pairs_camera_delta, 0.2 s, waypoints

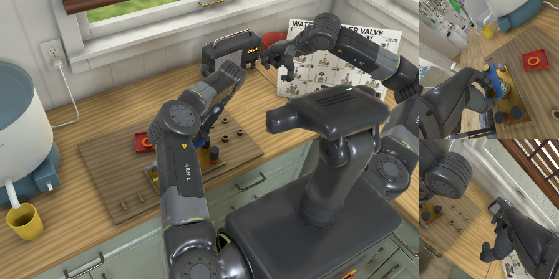R 197 -195 1097, -5 66 75, -67 -58 47, 31, tips 16 15 107, 16 78 108, 6 44 74, -10 40 66, -21 39 60. L -37 -12 1127, -5 67 74, 77 -45 45, 20, tips 16 -29 124, 24 -65 125, 6 -64 125, -10 -40 64, -21 -39 58. Base. Camera 994, 5 -65 -75

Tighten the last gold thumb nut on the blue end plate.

R: position x=+0 y=+0 z=-1 rotation rx=-0.2 ry=-0.1 rz=-0.3 grip=-1 thumb thumb_x=+0 thumb_y=+1 thumb_z=+0 index index_x=+0 index_y=-1 index_z=+0 middle middle_x=+0 middle_y=+0 middle_z=+0 ring ring_x=+0 ring_y=+0 ring_z=-1 little little_x=-1 little_y=+0 little_z=-1 | L: position x=-1 y=-1 z=-1 rotation rx=-1.4 ry=+19.3 rz=+21.6 grip=-15 thumb thumb_x=+1 thumb_y=-21 thumb_z=-7 index index_x=-2 index_y=+11 index_z=-4 middle middle_x=-1 middle_y=+11 middle_z=-5 ring ring_x=+0 ring_y=+0 ring_z=-3 little little_x=+0 little_y=+0 little_z=-1
